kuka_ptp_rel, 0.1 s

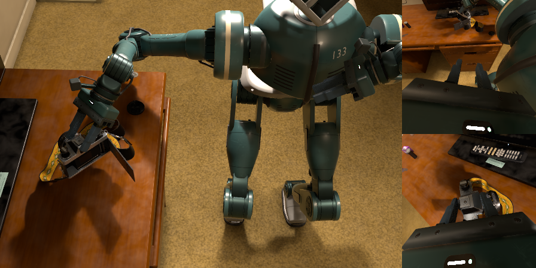R joints -48 51 76 132 -129 83 -137, 296 -585 904, 57 -49 -66, -70 -71 -8, 50. L joints 110 53 -72 139 -60 44 -12, 248 -3 1048, 3 -84 -53, -96 13 -25, 33. Torso joints 236. Camera 1077 -272 1923, -62 0 -78, -2 100 1

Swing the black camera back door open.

R: PTP_REL {A1 0.17, A2 0.81, A3 -3.03, A4 -1.68, A5 -1.86, A6 -2.54, A7 1.29}
R: GRIP(40.1)
L: PTP_REL {A1 -0.01, A2 0.06, A3 0.03, A4 0.04, A5 0.03, A6 0.00, A7 -0.02}
